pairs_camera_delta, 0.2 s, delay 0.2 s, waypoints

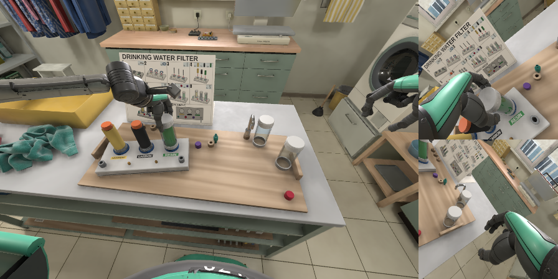R 429 -52 399, 0 66 75, -39 -69 61, 44, tips 15 17 124, 24 76 125, 7 76 126, -10 40 66, -21 39 60. L -152 -64 548, 2 68 74, -11 73 -67, 64, tips 15 -7 124, 24 -86 125, 6 -86 125, -10 -41 65, -21 -39 60. Base. Head 7 45. Camera 1391, -1 -68 -74

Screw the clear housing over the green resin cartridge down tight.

R: position x=+0 y=+0 z=+0 grip=+1 thumb thumb_x=+0 thumb_y=-1 thumb_z=+0 middle middle_x=+0 middle_y=+0 middle_z=+0 ring ring_x=+0 ring_y=+0 ring_z=+0 little little_x=+0 little_y=-1 little_z=+0 | L: position x=-2 y=-2 z=+2 rotation rx=-0.4 ry=-32.3 rz=-34.8 grip=+1 thumb thumb_x=+0 thumb_y=+0 thumb_z=+0 index index_x=+0 index_y=-1 index_z=+0 middle middle_x=+0 middle_y=+0 middle_z=+0 ring ring_x=+0 ring_y=+0 ring_z=+0 little little_x=+0 little_y=+0 little_z=-1 | base forward=+0 left=+0 turn_left=+0.0 | head pan=+0.6 tilt=-0.2
